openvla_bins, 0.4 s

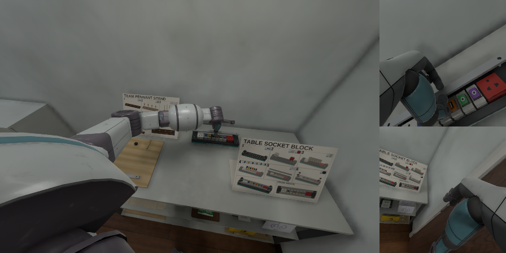R 465 300 -105, 0 72 70, 56 -58 59, 119, tips 21 -14 152, 30 130 154, 6 130 154. L 187 42 917, 3 78 63, -17 62 -76, 4, tips 25 -40 134, 27 -73 135, 8 -56 79. Base. Head 34 44. Camera 730, 0 -72 -70

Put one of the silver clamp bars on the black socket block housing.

128 128 128 128 128 128 255 128 128 128 128 128 128 128 128 128 128 130 128 128 128 128 0 128 128 128 128 128 128 128 128 128 128 128 128 128 128
